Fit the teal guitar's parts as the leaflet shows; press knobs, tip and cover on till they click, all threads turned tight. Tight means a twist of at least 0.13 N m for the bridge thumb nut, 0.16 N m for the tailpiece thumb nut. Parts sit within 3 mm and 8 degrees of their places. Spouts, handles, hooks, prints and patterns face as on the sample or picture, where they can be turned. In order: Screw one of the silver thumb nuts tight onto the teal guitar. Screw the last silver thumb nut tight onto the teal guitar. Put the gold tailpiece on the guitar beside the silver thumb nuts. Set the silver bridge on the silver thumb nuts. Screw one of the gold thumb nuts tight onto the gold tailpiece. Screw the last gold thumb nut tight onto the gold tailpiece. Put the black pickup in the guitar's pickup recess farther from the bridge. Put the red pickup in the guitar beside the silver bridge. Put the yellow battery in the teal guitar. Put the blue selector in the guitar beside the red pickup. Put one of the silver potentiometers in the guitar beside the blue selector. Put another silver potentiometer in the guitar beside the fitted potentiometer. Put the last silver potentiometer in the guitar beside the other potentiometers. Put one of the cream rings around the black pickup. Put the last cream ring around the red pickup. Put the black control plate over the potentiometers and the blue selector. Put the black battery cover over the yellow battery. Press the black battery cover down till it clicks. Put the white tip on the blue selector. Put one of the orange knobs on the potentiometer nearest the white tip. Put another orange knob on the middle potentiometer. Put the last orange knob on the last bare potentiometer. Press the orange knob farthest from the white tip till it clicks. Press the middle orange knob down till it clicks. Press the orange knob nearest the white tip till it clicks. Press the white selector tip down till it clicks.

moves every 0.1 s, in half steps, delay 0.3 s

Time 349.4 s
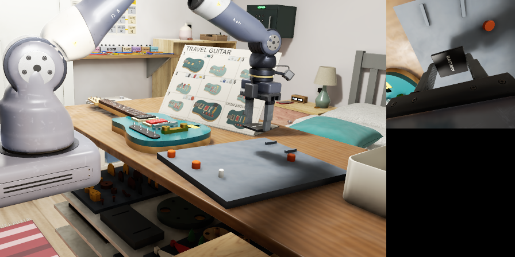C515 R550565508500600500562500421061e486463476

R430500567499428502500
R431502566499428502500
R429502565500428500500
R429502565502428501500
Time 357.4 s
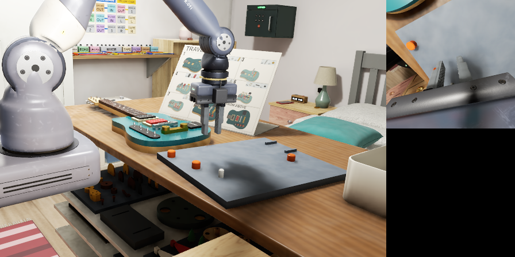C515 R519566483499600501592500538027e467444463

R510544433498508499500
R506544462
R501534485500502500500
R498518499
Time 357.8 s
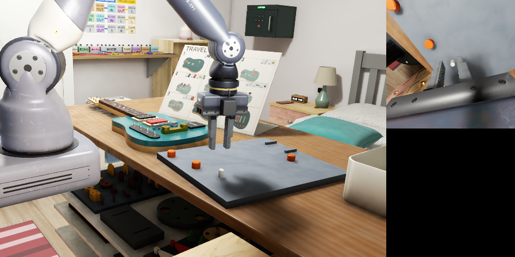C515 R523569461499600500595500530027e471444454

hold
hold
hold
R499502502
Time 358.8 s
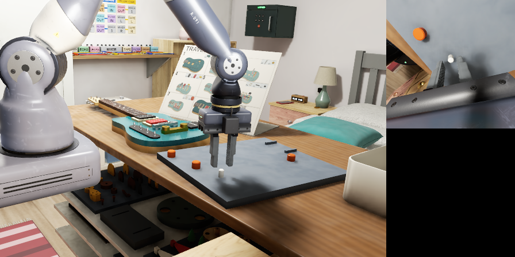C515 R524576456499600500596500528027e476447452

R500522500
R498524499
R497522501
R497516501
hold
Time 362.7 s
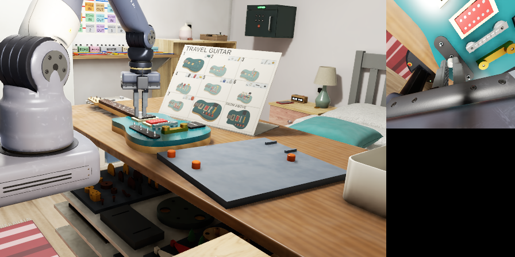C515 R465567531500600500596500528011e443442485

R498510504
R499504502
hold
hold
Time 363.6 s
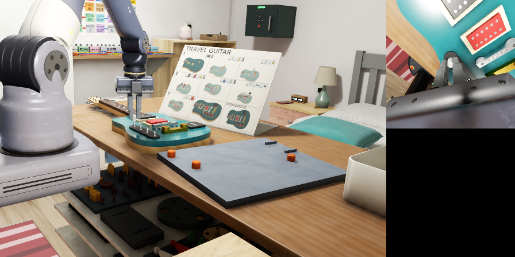C515 R461571537499600500596501528011e442445492

R497510501
hold
hold
R497508501
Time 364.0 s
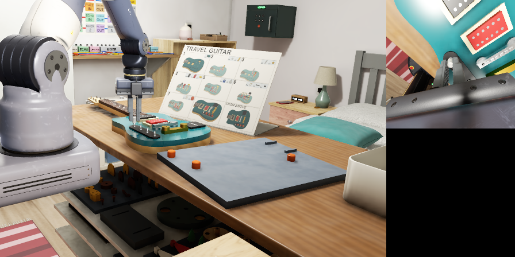C515 R461572536499600500596501528011e443446492

R497512501
R497514501
R497516501
hold
hold
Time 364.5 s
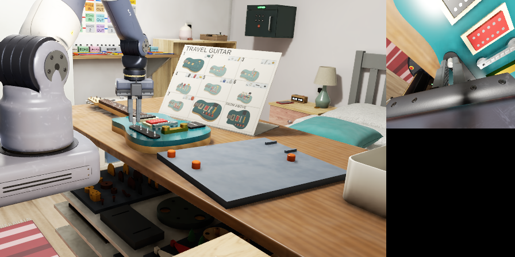C515 R461573536499600500596500528011e443446493

R499510502499500502523
hold
hold
R497502501
R497500501
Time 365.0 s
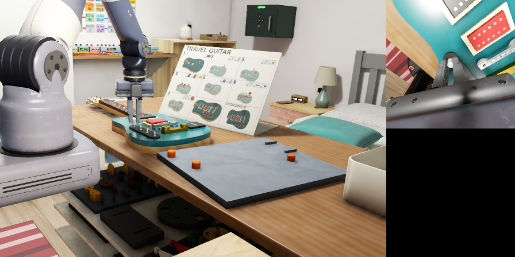C515 R461574536499600500596501528016e443447494

R497490501
R501480498501502498500
R513470480501506498500
R526466457498510499500
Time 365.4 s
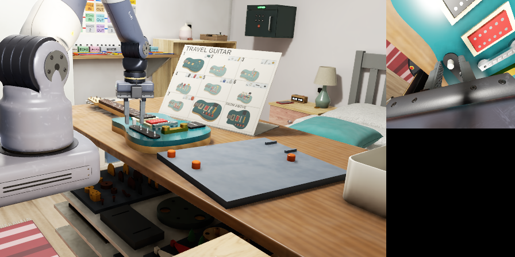C515 R461574536499600500596501528034e443447494

R541474438497516501500
R550486424500518500500
R554496416500520500500
R554500417498520499500
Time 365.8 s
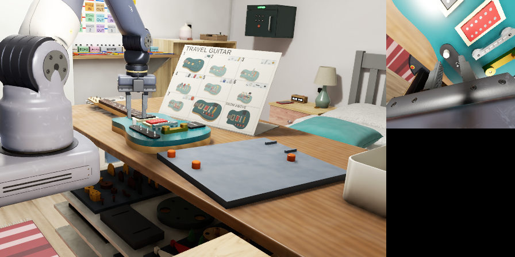C515 R464568531499600500597501524034e443443487

R556502416498520499500
R555504418498520499500
R554512417498520499500
R551520423498520499500
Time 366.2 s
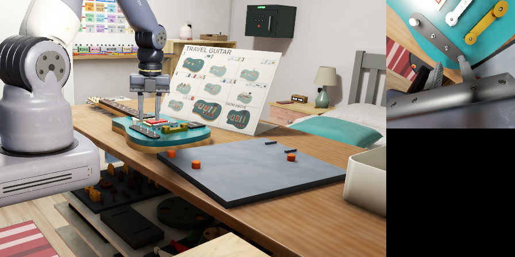C515 R477566514499600500600501509034e447439476

R543536434498516499500
R534548450498512499500
R518544473
R505532491499502497500
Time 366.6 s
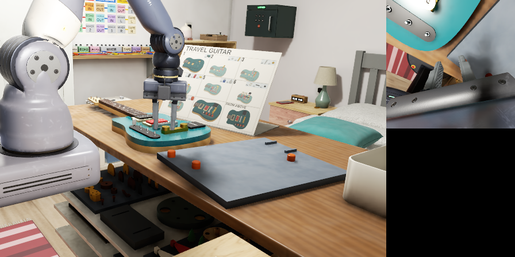C515 R489568496498600500600502494034e453439469

hold
R497506501
hold
hold
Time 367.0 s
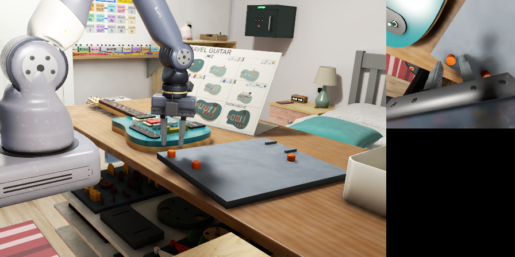C515 R494576488499600500599501488034e462442470

R496510498
R496520495
R497526496
R498524499
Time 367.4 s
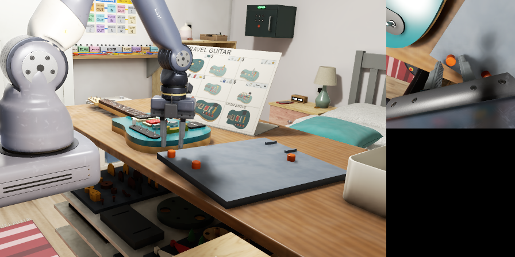C515 R494577488499600500599501488034e462443470

R497516501
hold
hold
R499500502500500500480
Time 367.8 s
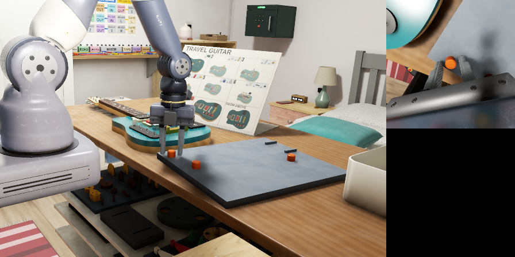C515 R493581487499600500599501488034e466445472

hold
R499502502
hold
R497500501
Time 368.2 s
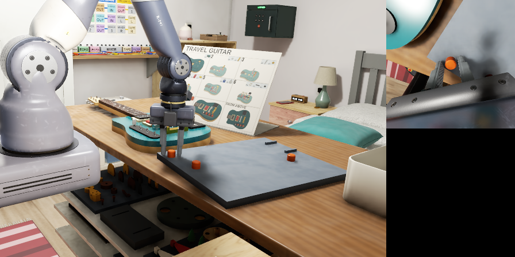C515 R493581487499600500599501488026e466445472

R497490501500500500492
R498476504
R491454513
R481438528
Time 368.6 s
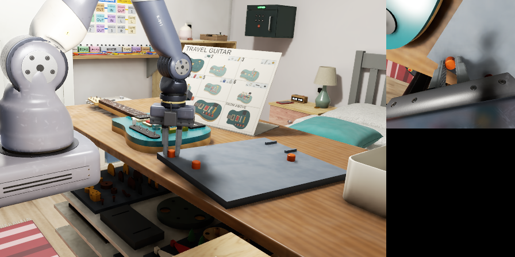C515 R493581487499600500599501488021e466445472

R466444554
R453462575
R445480586
R443494590
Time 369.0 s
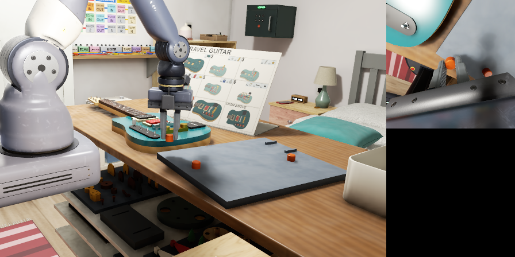C515 R491570492500600500599501488021e457440468

R442502592
R445506591
R446510584
R455514571
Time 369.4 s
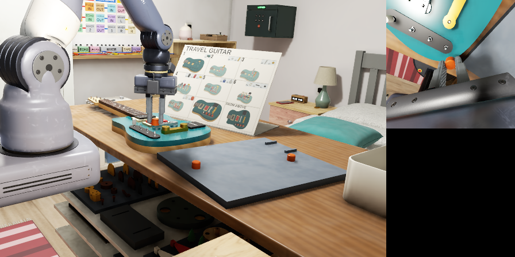C515 R479565510500600499599500488021e448438474

R468520549
R484522528
R495514511
hold
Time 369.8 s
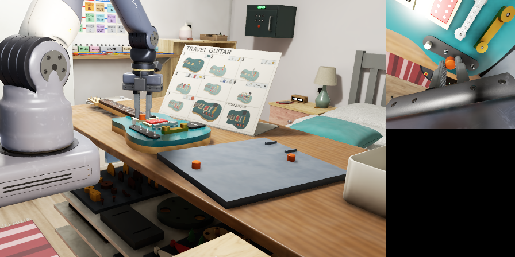C515 R468567527499600499599501488021e445442483

hold
R497502501
hold
hold
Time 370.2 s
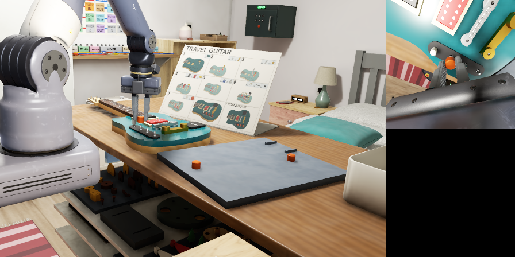C515 R467569529499600500599501488021e445443487

hold
R498502499
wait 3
R499506502
R499510502
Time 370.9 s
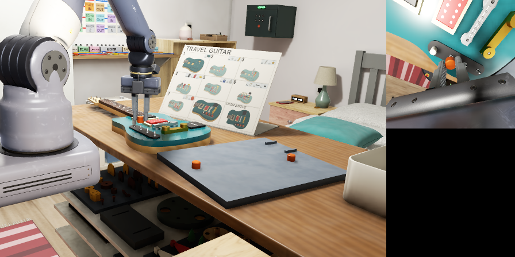C515 R467569528499600500599501488021e445443487

R499512502
R499510502
R499510502
R499510502
R497510501
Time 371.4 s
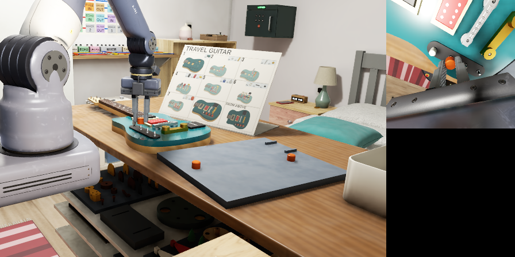C515 R467571528499600500599501488021e445444488

R497508501
hold
hold
hold
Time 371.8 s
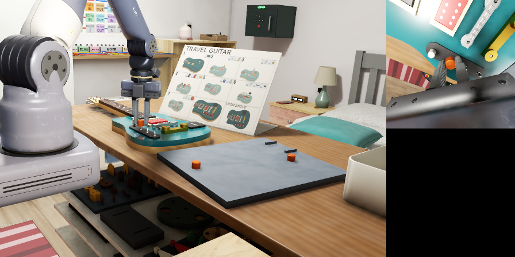C515 R467572528499600500599501488021e446445489

R499506502
R499510502
R497510501
R497508501
R497506501
